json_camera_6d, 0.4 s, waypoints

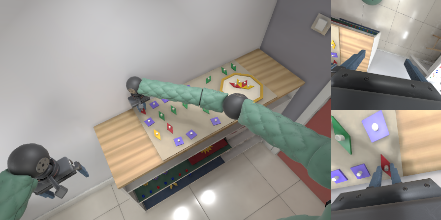R -138 -8 1195, 9 57 82, -87 44 -21, 23. L -323 248 675, 8 57 81, -83 49 -26, 110. Base. Camera 990, -8 -57 -82
{"right": {"position": [-0.138, -0.008, 1.195], "rotation": [0.480, 0.694, -0.536, -0.873, 0.438, -0.215], "gripper": 0.023}, "left": {"position": [-0.323, 0.248, 0.675], "rotation": [0.551, 0.655, -0.517, -0.830, 0.491, -0.264], "gripper": 0.110}, "base": [0.000, 0.000, 0.000]}

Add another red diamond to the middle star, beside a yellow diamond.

{"right": {"position": [-0.138, -0.007, 1.196], "rotation": [0.480, 0.695, -0.535, -0.873, 0.438, -0.215], "gripper": 0.000}, "left": {"position": [-0.323, 0.248, 0.675], "rotation": [0.551, 0.655, -0.517, -0.830, 0.491, -0.263], "gripper": 0.110}, "base": [0.000, 0.000, 0.000]}
